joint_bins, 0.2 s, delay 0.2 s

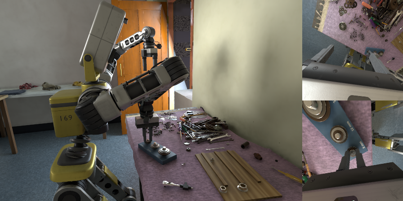R joints 114 1 -116 118 -78 58 16, 267 31 46, 0 0 -100, -100 -3 0, 18. L joints 157 51 -121 98 -48 110 -119, 340 271 373, 0 0 -100, 31 -95 0, 110. Torso joints 351. Base. Camera 119 -818 472, 19 95 -25, 98 -21 -4

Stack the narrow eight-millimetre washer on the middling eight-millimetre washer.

128 128 128 128 128 128 128 70 128 128 128 128 128 128 128 255 128 128 128 128
